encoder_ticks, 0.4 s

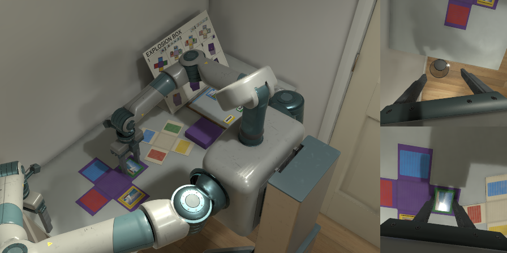R joints 82 11 -99 97 -100 80 87, 544 39 15, 0 0 -100, 0 -100 0, 57. L joints 103 68 -111 103 -87 80 -36, 555 467 120, -1 0 -100, -94 -35 0, 110. Torso joints 690. Base. Camera -356 746 1431, 44 -52 -73, -77 -64 0
2977,2175,919,3151,911,2963,3038,57,3222,2818,784,3220,1056,2962,1643,110,690,0,0,2048

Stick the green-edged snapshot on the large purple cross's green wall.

2980,2174,921,3151,915,2966,3038,67,3222,2818,784,3220,1056,2962,1643,110,690,0,0,2048
